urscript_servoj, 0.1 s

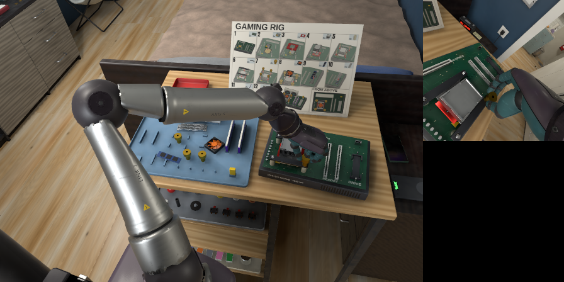R joints -47 43 -87 110 28 40 28, 466 -203 107, 0 1 -100, 29 -96 -1, 14, tips 15 32 124, 25 60 124, 6 63 125, -10 43 56, -22 42 51. Torso joints 561. Base. Camera -108 -193 774, 62 28 -73, 33 -94 -8
servoj([-0.8147, 0.7427, -1.5138, 1.9118, 0.4827, 0.6920, 0.4974])
rq_move(217)
set_thumb([0.015, 0.032, 0.124])
set_index([0.025, 0.060, 0.124])
set_middle([0.006, 0.063, 0.125])
set_ring([-0.010, 0.043, 0.056])
set_little([-0.022, 0.042, 0.051])
set_torso([0.561])
set_base([0.000, 0.000, 0.0000])

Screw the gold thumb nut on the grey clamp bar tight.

servoj([-0.8119, 0.7478, -1.5162, 1.9087, 0.4828, 0.6975, 0.5051])
rq_move(213)
set_thumb([0.012, 0.030, 0.124])
set_index([0.025, 0.062, 0.124])
set_middle([0.006, 0.065, 0.125])
set_ring([-0.011, 0.042, 0.056])
set_little([-0.021, 0.042, 0.051])
set_base([0.000, 0.000, -0.0001])
